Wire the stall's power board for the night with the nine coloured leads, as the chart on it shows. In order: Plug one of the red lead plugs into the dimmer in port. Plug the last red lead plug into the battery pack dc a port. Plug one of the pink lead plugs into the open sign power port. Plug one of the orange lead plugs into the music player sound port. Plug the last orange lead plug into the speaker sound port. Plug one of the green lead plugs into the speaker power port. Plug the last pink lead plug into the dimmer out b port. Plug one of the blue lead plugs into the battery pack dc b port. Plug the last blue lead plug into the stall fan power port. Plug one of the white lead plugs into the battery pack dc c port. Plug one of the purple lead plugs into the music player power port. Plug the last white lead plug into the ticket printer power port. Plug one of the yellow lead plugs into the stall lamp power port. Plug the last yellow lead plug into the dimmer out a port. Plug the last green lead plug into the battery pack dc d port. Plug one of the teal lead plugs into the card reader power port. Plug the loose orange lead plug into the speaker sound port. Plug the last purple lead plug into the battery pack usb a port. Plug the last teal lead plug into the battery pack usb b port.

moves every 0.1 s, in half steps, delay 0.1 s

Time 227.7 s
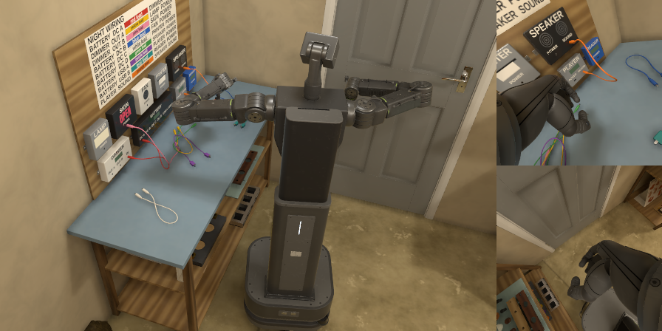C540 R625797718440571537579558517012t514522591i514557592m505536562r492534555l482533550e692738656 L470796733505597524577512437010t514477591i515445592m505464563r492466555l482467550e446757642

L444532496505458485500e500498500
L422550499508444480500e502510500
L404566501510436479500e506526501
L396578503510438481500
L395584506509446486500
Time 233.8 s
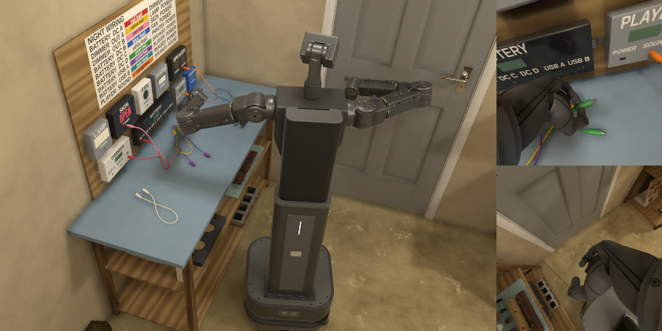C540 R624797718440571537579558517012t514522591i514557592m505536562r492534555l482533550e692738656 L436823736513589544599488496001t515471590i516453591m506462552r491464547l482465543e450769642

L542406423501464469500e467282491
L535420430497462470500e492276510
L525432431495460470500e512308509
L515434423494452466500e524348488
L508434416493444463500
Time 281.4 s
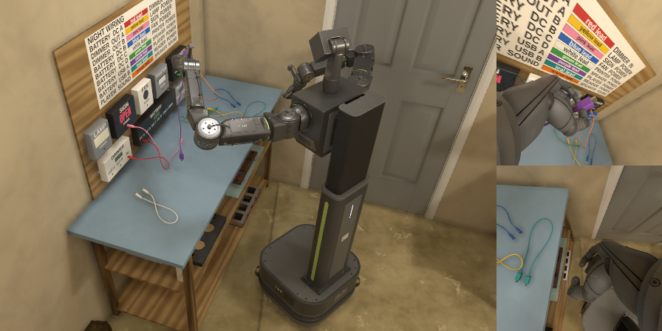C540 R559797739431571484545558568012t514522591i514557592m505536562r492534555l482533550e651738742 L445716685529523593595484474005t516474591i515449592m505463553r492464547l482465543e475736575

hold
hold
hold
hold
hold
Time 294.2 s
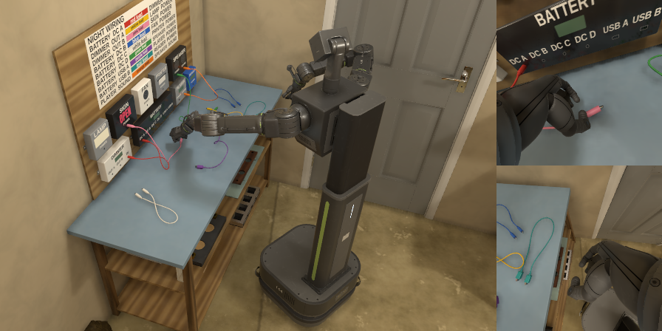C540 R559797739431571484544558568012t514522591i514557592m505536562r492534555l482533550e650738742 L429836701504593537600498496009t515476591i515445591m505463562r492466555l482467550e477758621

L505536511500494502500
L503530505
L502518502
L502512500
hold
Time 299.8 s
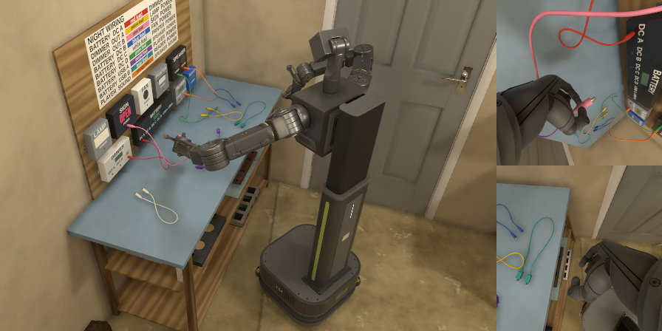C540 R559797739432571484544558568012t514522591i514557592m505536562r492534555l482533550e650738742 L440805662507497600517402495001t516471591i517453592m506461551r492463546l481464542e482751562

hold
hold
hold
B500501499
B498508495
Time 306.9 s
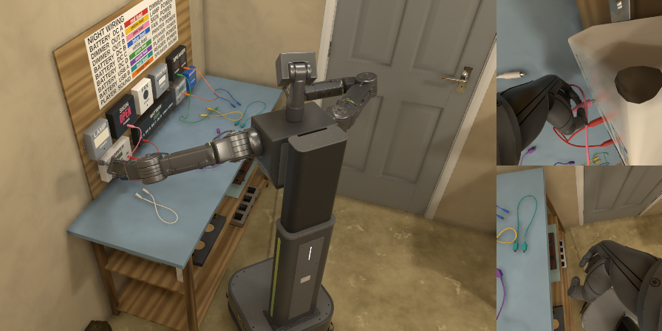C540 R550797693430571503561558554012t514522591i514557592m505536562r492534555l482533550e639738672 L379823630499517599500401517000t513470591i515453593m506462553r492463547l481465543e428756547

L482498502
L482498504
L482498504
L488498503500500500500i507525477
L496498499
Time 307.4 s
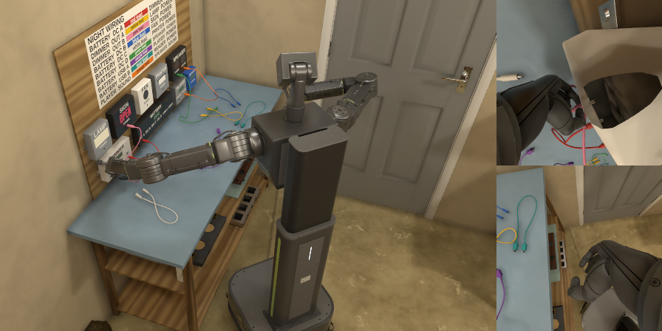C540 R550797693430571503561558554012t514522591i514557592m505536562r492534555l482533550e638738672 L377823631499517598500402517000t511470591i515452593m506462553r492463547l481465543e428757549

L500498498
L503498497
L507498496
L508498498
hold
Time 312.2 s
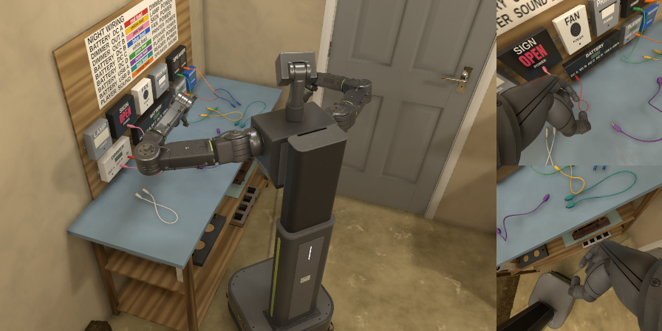C540 R570803712477556421454565560010t514523591i514555592m505536562r492534556l482533550e635747673 L443774642526594521585488448012t514478591i514443591m505464562r492466556l482467550e426745548

R530500516527460529500 L548468530489536531500e495432559
R532498513529460528500 L547466528490532529500e501428559
R529498510526466525500 L540470522494522520500e502444545
R522498505520476516500 L527478512496512511500e503462530
L513488505e501478514
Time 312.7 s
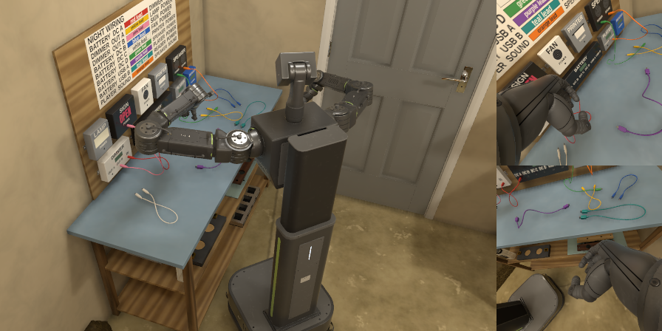C540 R576803715486567427428543554010t514523591i514555592m505536562r492534556l482533550e636749672 L451768648510599510572500431012t514478591i514443591m505464562r492466556l482467550e426732560

R504498499505494503500
hold
hold
hold
B501498503
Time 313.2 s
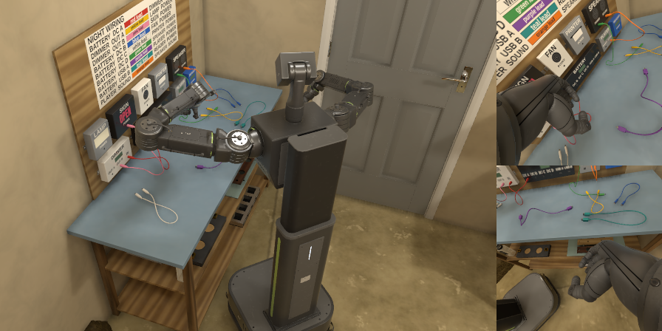C540 R577804715487569429424540552010t514523591i514555592m505536562r492534556l482533550e637749672 L452767649510599510572500430012t514478591i514443591m505464562r492466556l482467550e426729562

B506491513
B515480529
B523470546
B529462558
B533458564
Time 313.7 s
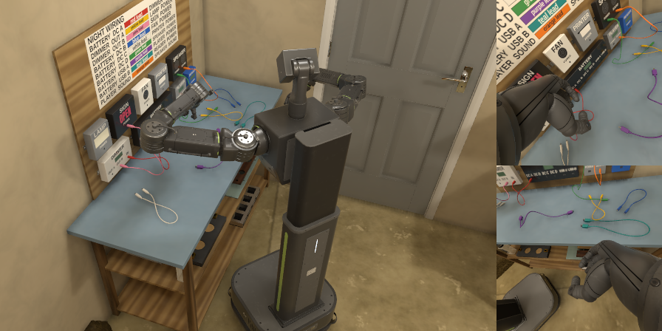C540 R566803727495569428419540544010t514523591i514555592m505536562r492534556l482533550e632749687 L450767648509599511578500438012t514478591i514443591m505464562r492466556l482467550e432729560

B534457566
B532459563
B527465554
B520474541
B512484525
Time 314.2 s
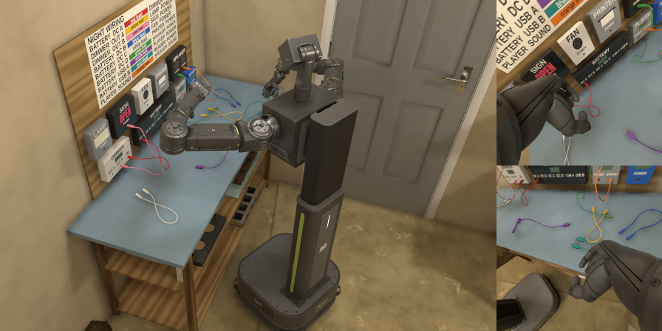C540 R541804751511569428412540525010t514523591i514555592m505536562r492534556l482533550e614749727 L446767648506599512590500457012t514478591i514443591m505464562r492466556l482467550e448729556

B505492512
B503489514
B506477528
R503502503 B511464545
L506500515 B515454557
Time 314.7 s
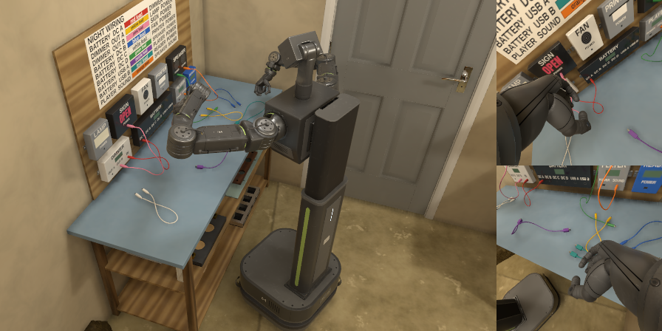C540 R532802755518570430410540517010t514523591i514555592m505536562r492534556l482533550e606749739 L445767643505599514594500465012t514478591i514443591m505464562r492466556l482467550e456729555

B517449564
B517448565
B516452561
B513459552
B510470538
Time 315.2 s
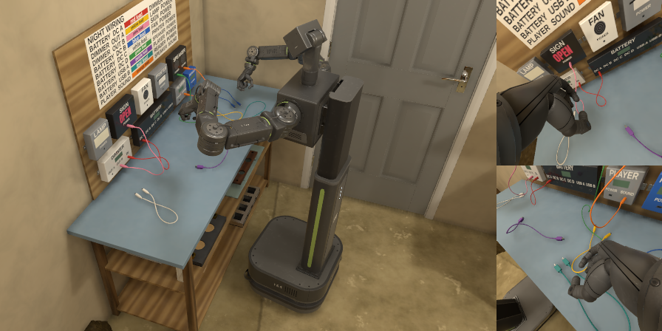C540 R510804770533569436408540495010t514523591i514555592m505536562r492534556l482533550e586749769 L452767642502599513599500488012t514478591i514443591m505464562r492466556l482467550e481729556

B505483521
B501492511
B499487516
B498473532
B498459548
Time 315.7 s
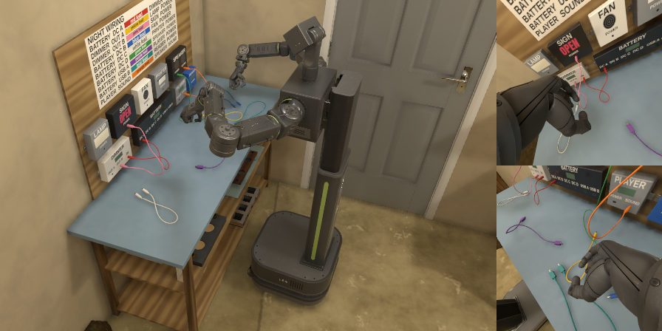C540 R501803771539570439409540488010t514523591i514555592m505536562r492534556l482533550e576749780 L454768638501599514600500497012t514478591i514443591m505464562r492466556l482467550e492729557

B498449559
B498445564
B498446565
B498451559
B498459548
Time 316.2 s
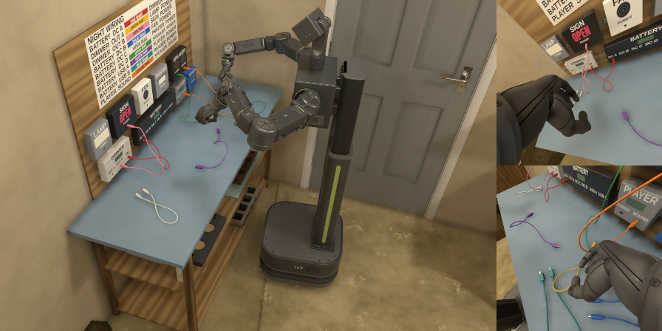C540 R486804776551569449414540467010t514523591i514555592m505536562r492534556l482533550e558749799 L471767636497599513598500519012t514478591i514443591m505464562r492466556l482467550e524729564

B498472533
B499487516
hold
hold
hold
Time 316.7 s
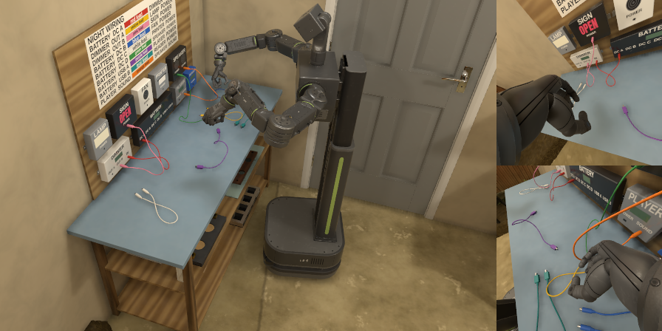C540 R480804776555569454417540460010t514523591i514555592m505536562r492534556l482533550e548749807 L476767635496599513596500527012t514478591i514443591m505464562r492466556l482467550e539729569

hold
hold
hold
hold
hold
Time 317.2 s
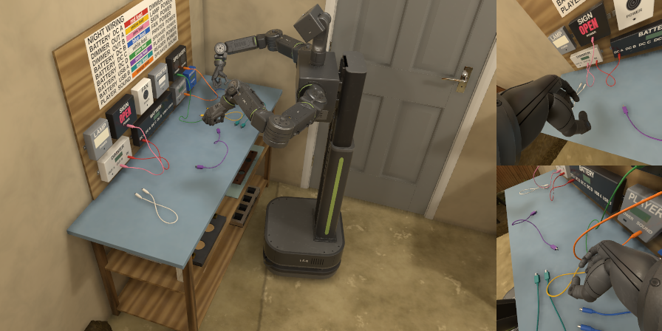C540 R481804776555569454417540460010t514523591i514555592m505536562r492534556l482533550e548749807 L476767636496599513596500527012t514478591i514443591m505464562r492466556l482467550e539729569

R505498505499496506500
R512502516501490514500
R520508532500482527500
R531516544502474536500
R540530559502468547500
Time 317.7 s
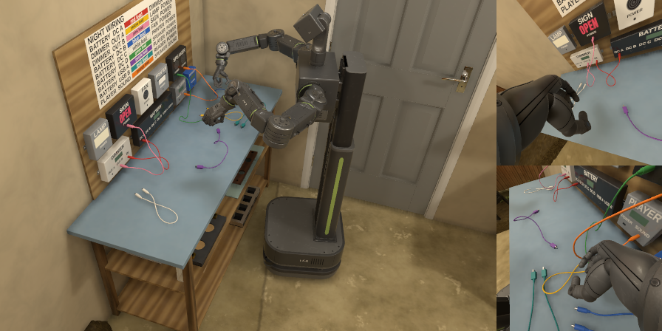C540 R482805780551575457417532455010t514523591i514555592m505536562r492534556l482533550e550749808 L476767635496599513596500527012t514478591i514443591m505464562r492466556l482467550e539729569

R548544567504466554500
R552560568506468552500
R551572562508474543500
R545578551507482531500
R538578543504488519500
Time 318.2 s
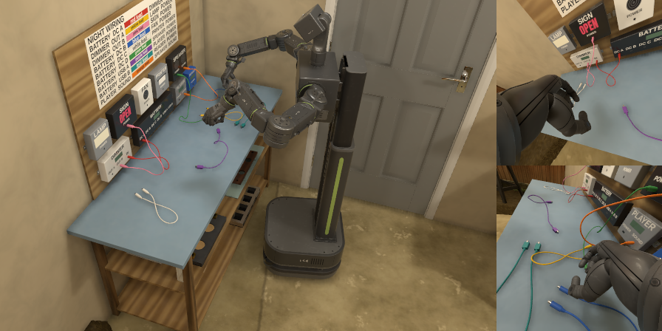C540 R491817793530590470422505438010t514523591i514555592m505536562r492534556l482533550e563751813 L476767635496599513596500527012t514478591i514443591m505464562r492466556l482467550e539729569

R532572532
R526562525
R520546516
R515530511
hold
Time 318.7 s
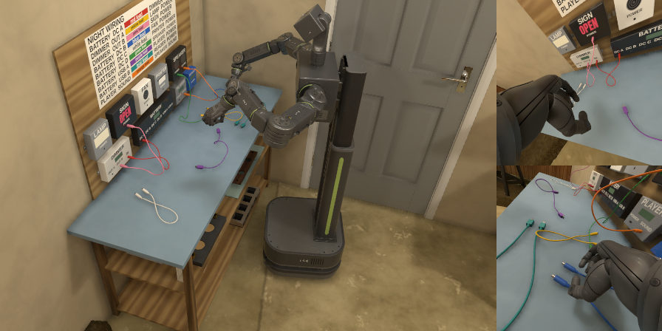C540 R497830800526592472424501435010t514523591i514555592m505536562r492534556l482533550e565756813 L476767635496599513596500527012t514478591i514443591m505464562r492466556l482467550e539729569

hold
R502500500
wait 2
R505508495500502500500
R508518492502506500500
R513532487502512502500
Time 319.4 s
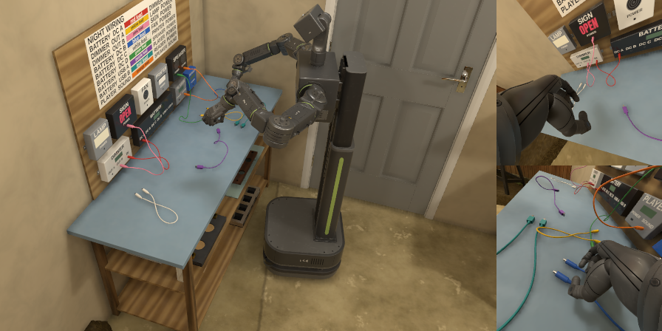C540 R498832800526593472424502435010t514523591i514555592m505536562r492534556l482533550e565757812 L476767635496599513596500527012t514478591i514443591m505464562r492466556l482467550e539729569

R517542484500516502500e509502502
R517544486
R514540491500508500500
R509530496
R506520499
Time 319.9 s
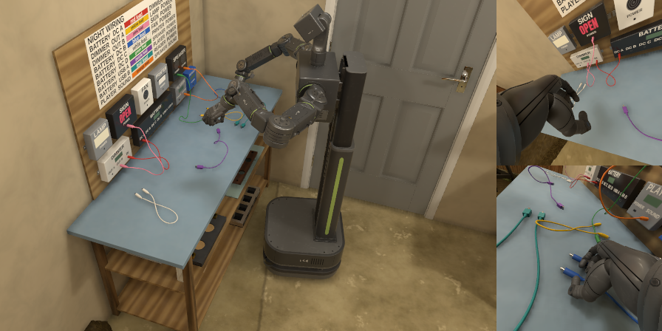C540 R500840797523593471419502441010t514523591i514555592m505536562r492534556l482533550e566758812 L476767635496599513596500527012t514478591i514443591m505464562r492466556l482467550e539729569

hold
Rt500503500i500497500
R500500498t500505500i500495500
R497500497
Ri500495500
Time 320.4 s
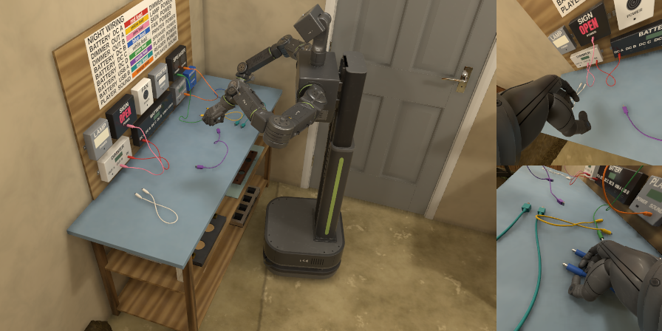C540 R501843797523593471419502442007t514526591i515553592m505536562r492534556l482533550e566759812 L476767635496599513596500527012t514478591i514443591m505464562r492466556l482467550e538729569

Ri500495500
Rt500496500i501495500
Rt501503498i501495497r500500499l501500499
Rt502514492i503486491m500500498r500500498l501500498
Rt503523486i504481484m500500497r500500497
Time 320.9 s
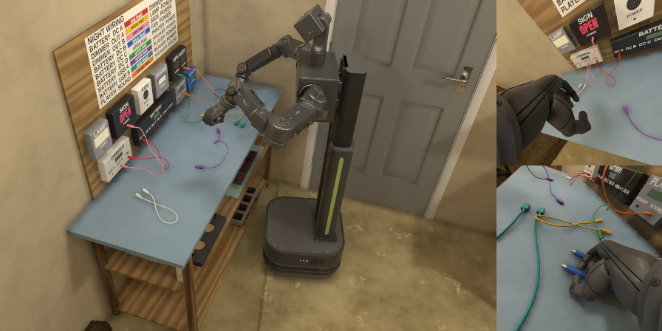C540 R500843797523593471419502442003t514526591i516548592m505536562r492534556l482533550e566759812 L476767635496599513596500527012t514478591i514443591m505464562r492466556l482467550e538729569

Rt504524484i505479483l501500498
Rm500500497r500500498l501500498
Rr500500498
Rm500500497r500500498l500500498
R502494500r500500498l500500498
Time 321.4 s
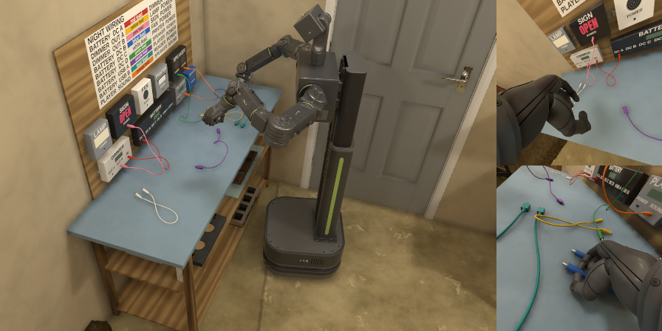C540 R500843797523593471419502442000t515529589i516547591m505536558r492534552l483533547e566759812 L476767635496599513596500527012t514478591i514443591m505464562r492466556l482467550e538729569

R502488500
R500474500500504498500t503522485m500500498r500500498l500500498
R497454503497508495500
R490428509491518488500
R483402514487532480500m500501498r500501498l500501499
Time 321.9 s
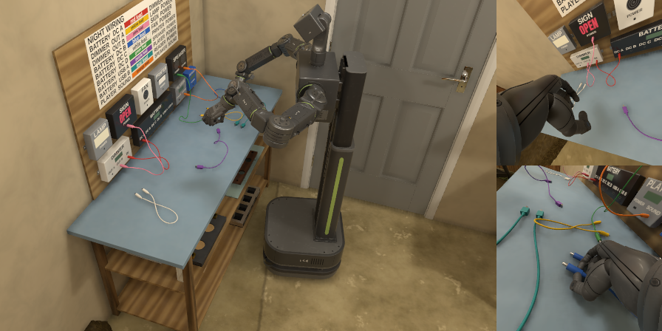C540 R500840797524592470418503443000t515530590i516547591m505536555r492533549l482533545e567758813 L476767635496599513596500527012t514478591i514443591m505464562r492466556l482467550e538729569

R476382520481544471500
R471366525478550468500
R469356526476554468500
R469352526477554470500
R468350524475552473500r499501499l500501499
